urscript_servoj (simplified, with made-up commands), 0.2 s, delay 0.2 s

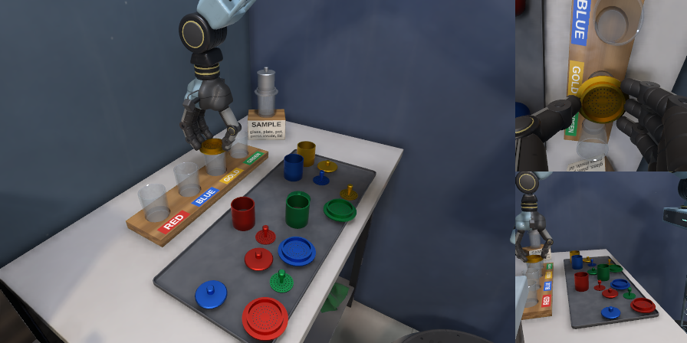R joints -12 50 3 82 -4 46 2, 825 183 122, 3 0 -100, 97 26 2, 58, tips 0 -39 175, 30 34 177, 0 42 178, -30 34 177. Torso joints 610. Camera 218 680 530, 56 -62 -55, -75 -66 -2
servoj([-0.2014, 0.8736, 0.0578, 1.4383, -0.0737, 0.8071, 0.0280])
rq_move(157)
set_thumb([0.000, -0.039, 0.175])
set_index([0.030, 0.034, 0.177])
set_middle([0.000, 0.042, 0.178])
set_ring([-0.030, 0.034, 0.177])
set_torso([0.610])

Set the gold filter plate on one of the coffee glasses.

servoj([-0.2004, 0.8836, 0.0571, 1.4365, -0.0744, 0.7986, 0.0269])
rq_move(182)
set_thumb([0.000, -0.028, 0.173])
set_index([0.030, 0.031, 0.177])
set_middle([0.000, 0.030, 0.176])
set_ring([-0.030, 0.031, 0.176])
